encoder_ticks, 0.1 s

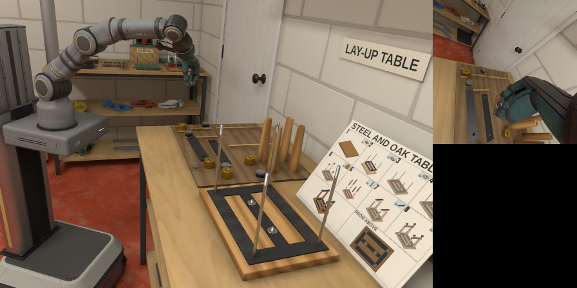R joints 8 38 11 45 28 85 -72, 572 79 291, 0 0 -100, 31 95 0, 8, tips 13 26 104, 20 48 105, 5 45 104. Torso joints 522. Base. Camera 937 -1032 571, -20 89 -40, 96 25 9
2140,2484,2172,2561,2369,3015,1234,8,13,26,104,20,48,105,5,45,104,522,0,0,2048

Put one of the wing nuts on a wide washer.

2140,2485,2172,2560,2369,3016,1234,0,15,36,101,18,40,102,5,42,103,522,30,-56,2080
